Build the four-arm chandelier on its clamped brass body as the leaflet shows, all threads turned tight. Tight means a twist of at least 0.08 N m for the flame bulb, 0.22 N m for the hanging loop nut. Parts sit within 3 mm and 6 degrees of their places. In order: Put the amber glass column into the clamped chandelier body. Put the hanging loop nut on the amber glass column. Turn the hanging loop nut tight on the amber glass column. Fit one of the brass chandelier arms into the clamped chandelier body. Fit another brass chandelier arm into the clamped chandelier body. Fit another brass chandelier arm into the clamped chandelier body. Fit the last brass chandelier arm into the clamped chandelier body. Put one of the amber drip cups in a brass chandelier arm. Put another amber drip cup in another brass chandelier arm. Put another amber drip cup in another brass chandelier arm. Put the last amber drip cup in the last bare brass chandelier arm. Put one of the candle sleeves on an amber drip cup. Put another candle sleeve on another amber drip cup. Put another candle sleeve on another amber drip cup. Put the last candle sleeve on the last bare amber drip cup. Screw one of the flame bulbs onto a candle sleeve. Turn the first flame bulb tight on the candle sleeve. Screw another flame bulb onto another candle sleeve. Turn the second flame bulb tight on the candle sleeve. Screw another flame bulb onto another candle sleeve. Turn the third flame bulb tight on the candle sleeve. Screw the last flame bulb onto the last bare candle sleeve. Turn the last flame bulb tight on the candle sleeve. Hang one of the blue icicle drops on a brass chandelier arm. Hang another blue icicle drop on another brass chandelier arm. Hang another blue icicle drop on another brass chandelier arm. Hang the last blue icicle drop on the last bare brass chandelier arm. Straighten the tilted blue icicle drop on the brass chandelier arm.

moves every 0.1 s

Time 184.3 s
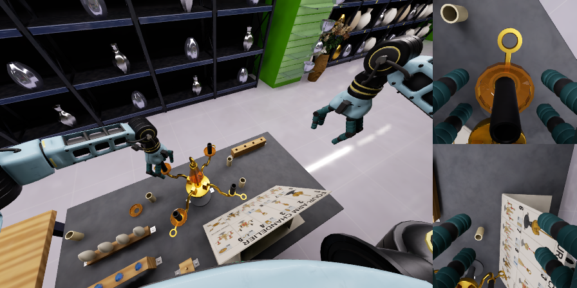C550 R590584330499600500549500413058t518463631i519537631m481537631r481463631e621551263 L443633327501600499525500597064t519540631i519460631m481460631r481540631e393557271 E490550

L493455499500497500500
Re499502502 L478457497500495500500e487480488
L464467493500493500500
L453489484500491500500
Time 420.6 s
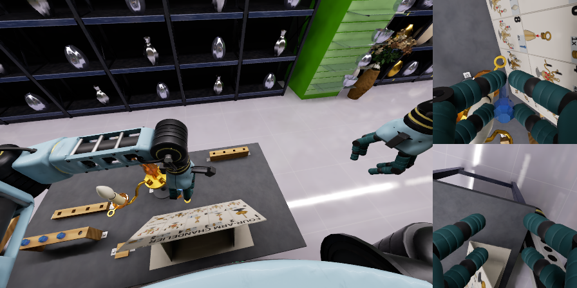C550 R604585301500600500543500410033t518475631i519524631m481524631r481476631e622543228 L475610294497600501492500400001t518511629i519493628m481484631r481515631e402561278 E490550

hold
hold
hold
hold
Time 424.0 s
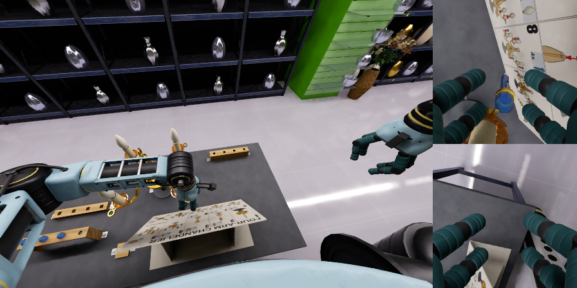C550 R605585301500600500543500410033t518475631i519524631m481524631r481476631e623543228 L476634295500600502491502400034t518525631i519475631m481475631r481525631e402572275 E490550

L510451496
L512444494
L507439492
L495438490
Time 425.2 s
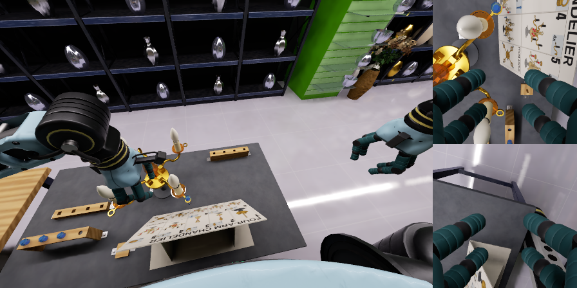C550 R605584302500600500543500410033t518475631i519524631m481524631r481476631e623543228 L448589286500600503518503402034t518525631i519475631m481475631r481525631e380550255 E490550

L444500491499477501500
L447503492499476501500
L449506492499476501500
L451508492499476501500
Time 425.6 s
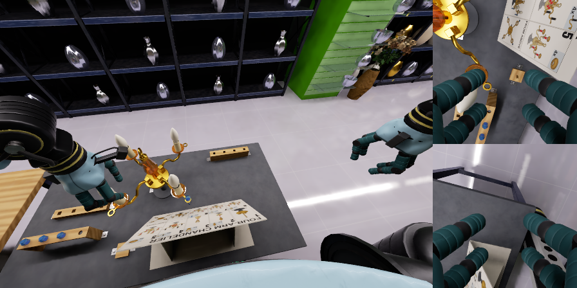C550 R605584302500600500543500410033t518475631i519524631m481524631r481476631e623543229 L430590284500600502546502411034t518525631i519475631m481475631r481525631e372551235 E490550

L453510492500477501500
L454511492500477501500
L456512493500477500500
L457514493500477500500
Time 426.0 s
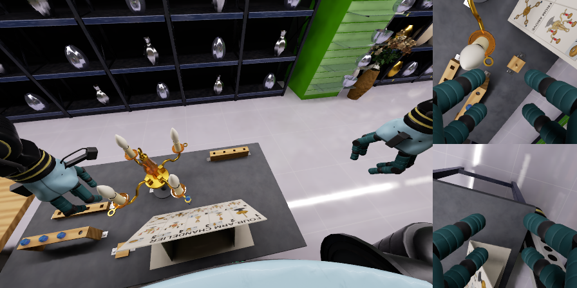C550 R605584302500600500543500410033t518475631i519524631m481524631r481476631e623543229 L413594281500600501569501428034t518525631i519475631m481475631r481525631e371550218 E490550

L458515493500477500500
L458517493500477501500
L458518493500477501500
L459520493499477501500
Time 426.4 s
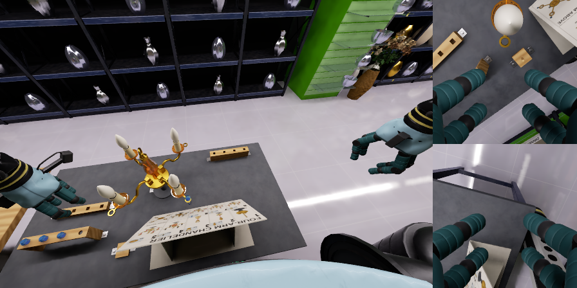C550 R605584302500600500543500410033t518475631i519524631m481524631r481476631e623543229 L398600280500600501587501450034t518525631i519475631m481475631r481525631e372548207 E490550

L460521494500477500500
L460523494500477500500e503501486
L460526494500477501500
L460528493500477501500
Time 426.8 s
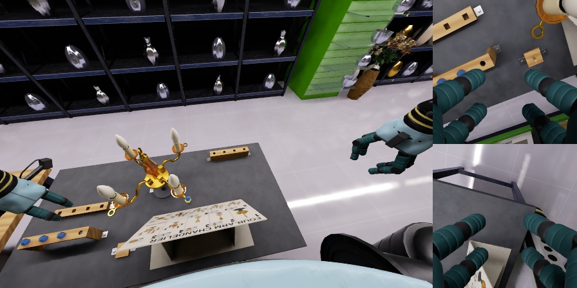C550 R605584302500600500543500410033t518475631i519524631m481524631r481476631e623543229 L383608278500600500597500477034t518525631i519475631m481475631r481525631e374548202 E490550

L461531493500477501500
L460534493501477500500
L460539493501477500500
L459544493501477501500
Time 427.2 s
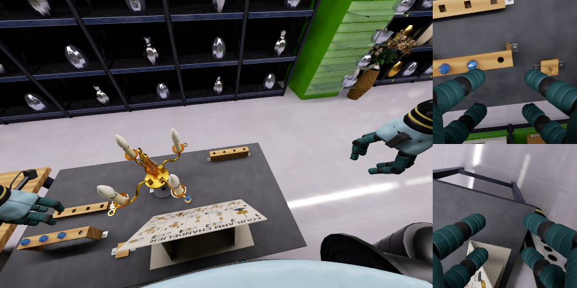C550 R605584302500600500543500410033t518475631i519524631m481524631r481476631e623543229 L369621276501600500600499506034t518525631i519475631m481475631r481525631e374548201 E490550

L461547493500479501500
L464547494500481501500
L471542495501485501500
L480532496501491501500
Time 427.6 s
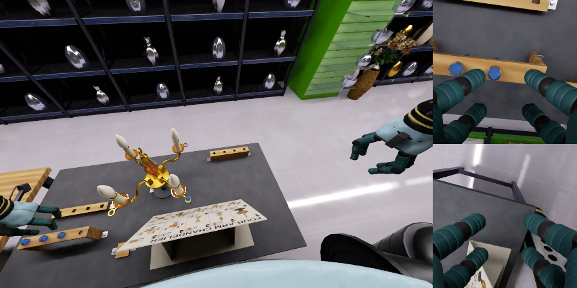C550 R605584302500600500543500410033t518475631i519524631m481524631r481476631e623543229 L356637273501600499595499530034t518525631i519475631m481475631r481525631e373550206 E490550

L489520497501495501500
hold
hold
hold
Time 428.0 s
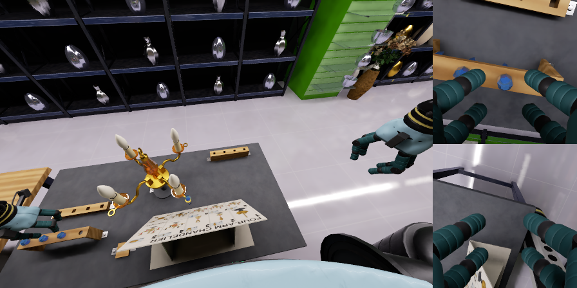C550 R605584302500600500543500410033t518475631i519524631m481524631r481476631e623543229 L353642273500600500594500534034t518525631i519475631m481475631r481525631e372551208 E490550

hold
hold
L500511501t500498499i500503499m500503499r500497499
L500523501t500495499i500509498m500508498r500492498
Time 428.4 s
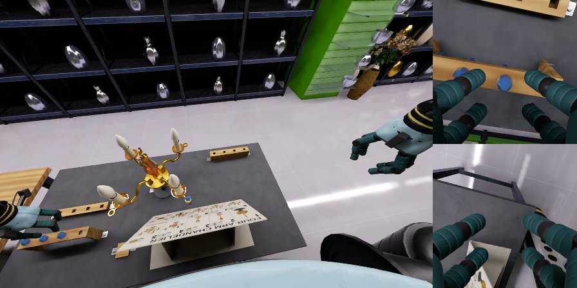C550 R605584302500600500543500410033t518475631i519524631m481524631r481476631e623543229 L353643273500600500594500534033t518525631i519475631m481475631r481525631e372551209 E490550

L500532500t500499500i500502500m500502500r500498500
L500532499t500496500i500506499m500506499r500494499
L500526499t500501501i500497501m500498501r500502501
L501519499
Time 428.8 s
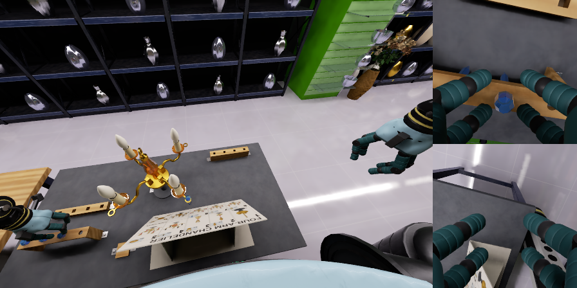C550 R605584302500600500543500410033t518475631i519524631m481524631r481476631e623543229 L353654273500600500594500534024t518521631i519481630m481480630r481520630e372555214 E490550

L501511499i500497501
hold
hold
hold
Lt500494500i500505500m500504500r500496500
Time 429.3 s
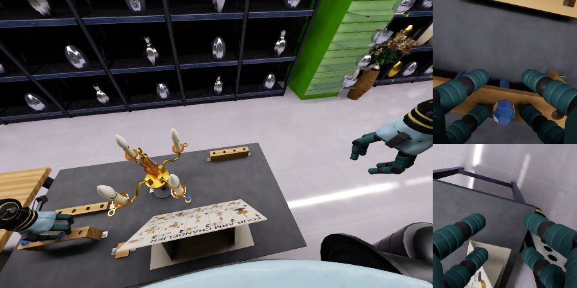C550 R605584302500600500543500410033t518475631i519524631m481524631r481476631e623543229 L353657273500600500594500534029t518523631i519478631m481478631r481522631e371556216 E490550

hold
Lt500494500i500505500m500504500r500495500
Lt500496500i500505500m500504500r500495500
Lm500504500r500496500
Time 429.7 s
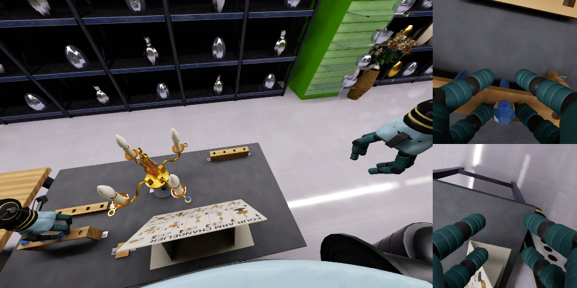C550 R605584302500600500543500410033t518475631i519524631m481524631r481476631e623543229 L353657273500600500594500534017t518516631i519483631m481482631r481517631e371556215 E490550

Li500501500m500501500r500499500
L500498500t500496498i500505498m500505498r500495498
L500488500t500494497i500508496m500509496r500491496
L500476499i500508497m500509497
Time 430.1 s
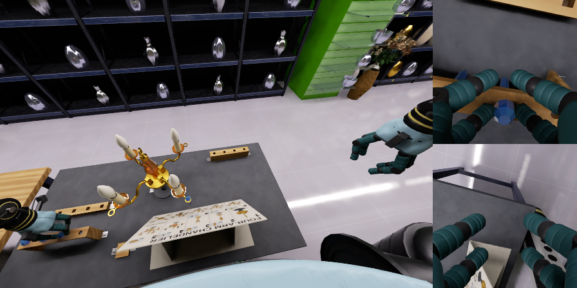C550 R605584302500600500543500410033t518475631i519524631m481524631r481476631e623543229 L353656273500600500594500534007t518511630i519488630m481483631r481516631e372555215 E490550

L500466499t500496499i500506498m500510497r500490497
L501462499
L501460499
L502459499499499500500t500506502i500493503m500503500r500498500e502493483
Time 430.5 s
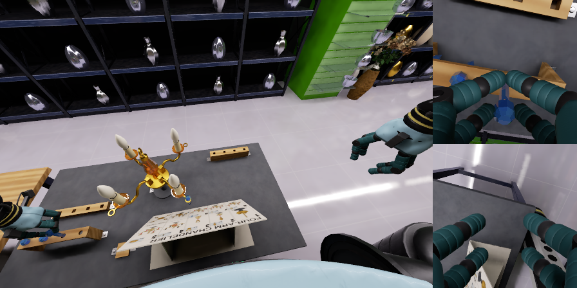C550 R605584302500600500543500410033t518475631i519524631m481524631r481476631e623543229 L353643273500600500594500534000t518508629i519493628m481483631r481516631e372551209 E490550

L507456501499489500500e504495483
L515453503499477499500t500505502m500504500r500497500
L527455505500463499500m500505500r500496500
L538459507500453499500m500506500
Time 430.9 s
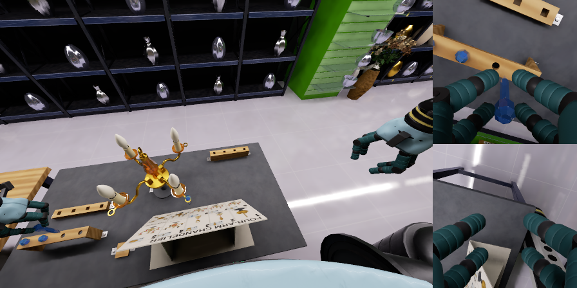C550 R605584302500600500543500410033t518475631i519524631m481524631r481476631e623543229 L358627274500600500583500555011t518514631i519487631m481483632r481517632e374549203 E490550

L545467508500446499500m500506499r500495499
L548474509499443498500m500506498r500494498
L550481509500443498500m500507498r500493498
L552485509500443498500
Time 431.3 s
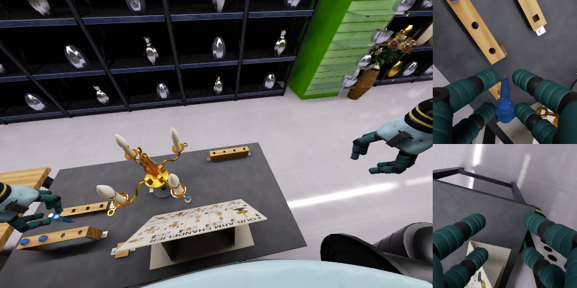C550 R605584302500600500543500410033t518475631i519524631m481524631r481476631e623543229 L374616278500600501530499595012t518514631i519486631m481484632r481517632e374547202 E490550

L555487510500446498500m500507498r500492498
L555489510500450498500m500508497r500492497
L548492508500461498500r500491497
L538494506500473499500
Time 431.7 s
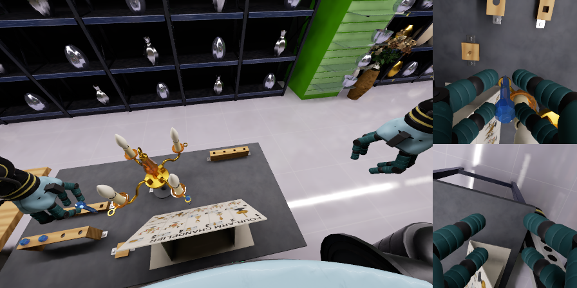C550 R605584302500600500543500410033t518475631i519524631m481524631r481476631e623543229 L393612281501600502470499595012t518514631i519486631m481484632r481517632e373548207 E490550

L523497503500486499500m500509496r500491496
L511498501r500490496
hold
Lm500510496r500489496
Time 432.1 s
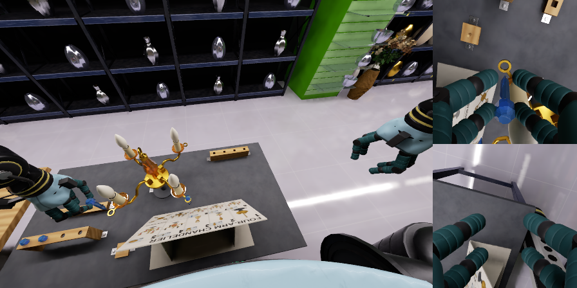C550 R605584302500600500543500410033t518475631i519524631m481524631r481476631e623543229 L399611282501600502458499591012t518514631i519486631m481484632r481516632e372549210 E490550

hold
L499501499m500511496
L498508499r500488496
L497516498499500499500
L497520498m500512496
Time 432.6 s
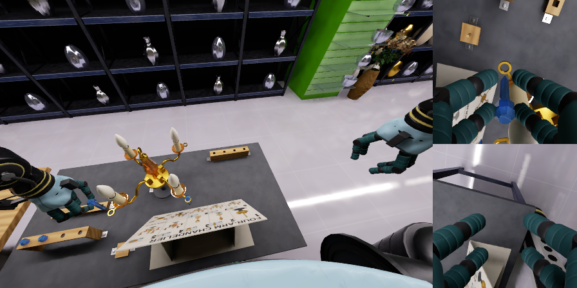C550 R605584302500600500543500410033t518475631i519524631m481524631r481476631e623543229 L398614282502600501458500591012t518514631i519486631m481484632r481516632e372549210 E490550

L498519498m500512495r500487495
L499516498
L500515499500500500500m500513495
L500520499r500486495
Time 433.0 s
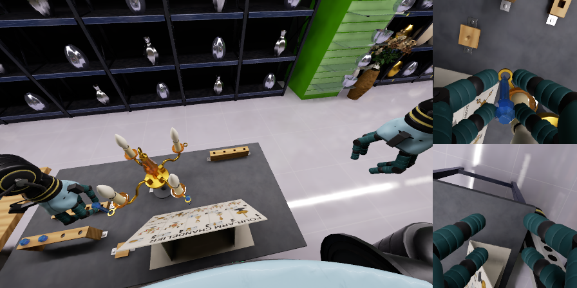C550 R605584302500600500543500410033t518475631i519524631m481524631r481476631e623543229 L397621282502600500458500591012t518514631i519486631m481484631r481516632e372550211 E490550

L501526499
L501531500m500514495
L501532500
L500529500r500485495
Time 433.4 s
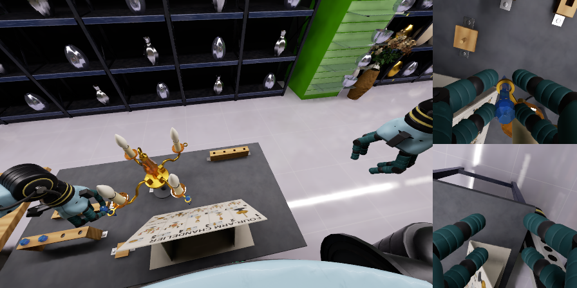C550 R605584302500600500543500410033t518475631i519524631m481524631r481476631e623543229 L398631282502600500458501591012t518514631i519486631m481484631r481516632e371552214 E490550

L500524499m500515494r500485494
L500518499
L501512499r500484494
L500506499m500516494
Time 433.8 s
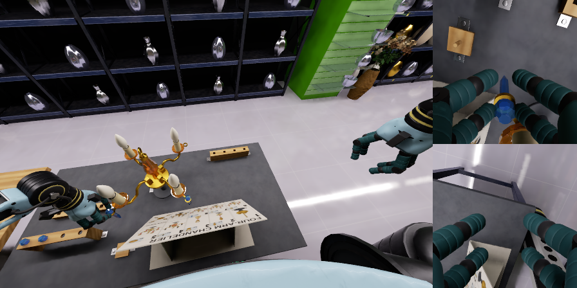C550 R605584302500600500543500410033t518475631i519524631m481524631r481476631e623543229 L398639282502600500458501591012t518514631i519486631m481484631r481516632e371554216 E490550

Lr500484493
Lm500517494
Lr500483493
hold
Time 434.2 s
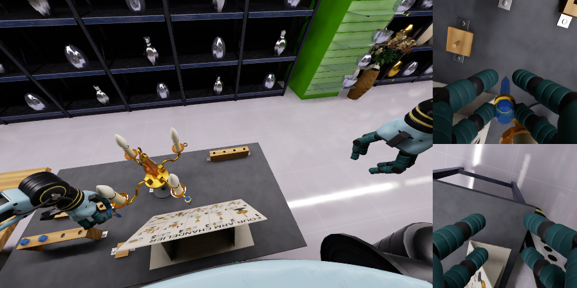C550 R605584302500600500543500410033t518475631i519524631m481524631r481476631e623543229 L398639282502600500458501591012t518514631i519486631m481484632r481515631e371554216 E490550

Lt500506500i500493500m500512494r500490494
Lt500511500i500489500m500506495r500496495
Li500490500m500504495r500498496
Lm500502496r500499497
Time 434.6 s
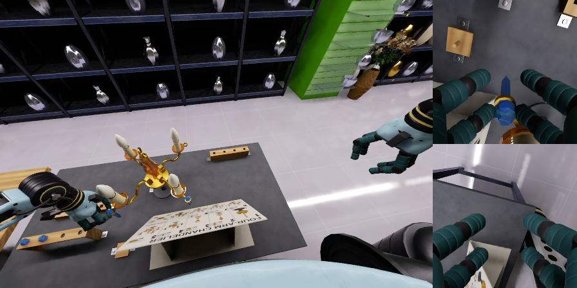C550 R605584302500600500543500410033t518475631i519524631m481524631r481476631e623543229 L398639282502600500458501591029t518523631i519478631m481484630r481517629e371554216 E490550

Lm500501498r500500498
Lm500499499r500501499
L500498499m500498500r500502500
L500488498m500496501r500503501
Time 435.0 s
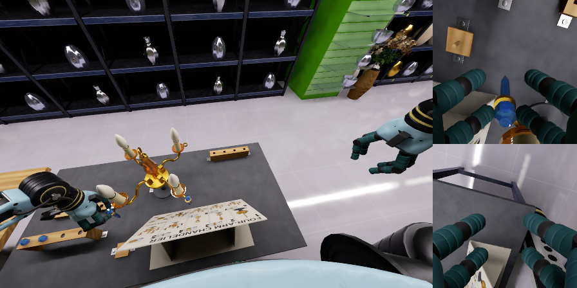C550 R605584302500600500543500410033t518475631i519524631m481524631r481476631e623543229 L398639282502600500458501591033t518525631i519475631m481482628r481519628e371554216 E490550

L499477498m500494502r500505502
L492468494m500494503r500505503
L483465490m500495502r500504502
L470465484
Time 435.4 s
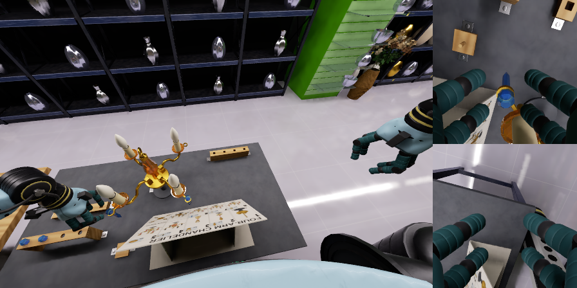C550 R605584302500600500543500410033t518475631i519524631m481524631r481476631e623543229 L395629281502600501458500591034t518525631i519475631m481476631r481524631e372551211 E490550

L459465479
L452466476
L449468474499500501500
L448469474e512489470
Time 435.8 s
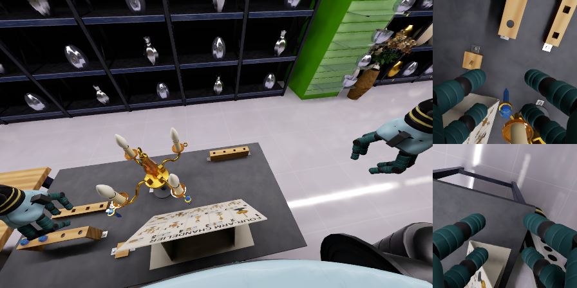C550 R605584302500600500543500410033t518475631i519524631m481524631r481476631e623543229 L379617273502600501458500591034t518525631i519475631m481475631r481524631e375544199 E490550

L449469474e511493476
L449469474e510494480
L449470474e508496485
L448471474500500501500
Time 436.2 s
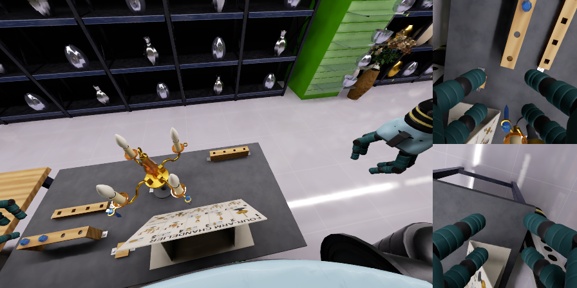C550 R605584302500600500543500410033t518475631i519524631m481524631r481476631e623543229 L361606264502600500458500591034t518525631i519475631m481475631r481524631e379541191 E490550

L448471474
L447471475
L447472475
L448472475
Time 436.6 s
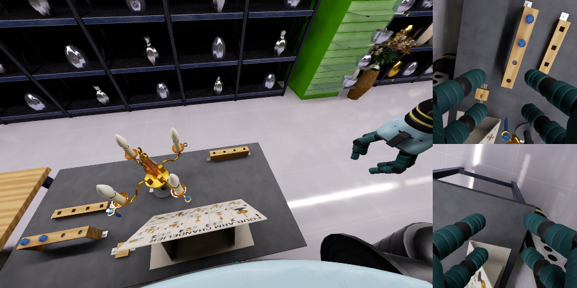C550 R605584302500600500543500410033t518475631i519524631m481524631r481476631e623543229 L342596255502600501458500591034t518525631i519475631m481475631r481524631e380540189 E490550

L451473476499500502500e495503509
L460477481
L471483486
L484491492
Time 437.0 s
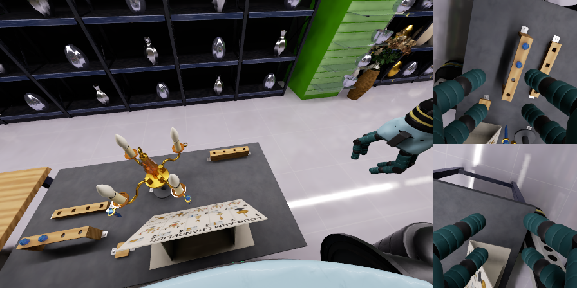C550 R605584302500600500543500410033t518475631i519524631m481524631r481476631e623543229 L327587248501600501459500591034t518525631i519475631m481475631r481524631e378541193 E490550

hold
L499499499
hold
hold
